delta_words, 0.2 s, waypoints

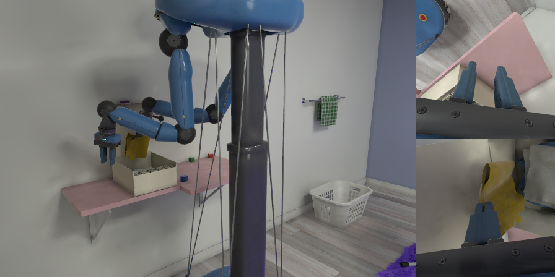R -376 302 1561, -39 76 52, 47 65 -60, 2. L -427 344 1200, -12 98 15, -97 -15 21, 30. Base. Camera 556, 0 21 98, 100 1 0

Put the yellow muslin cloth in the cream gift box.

R left 7 down 10 away 3 tipaway 0 close 2 L right 0
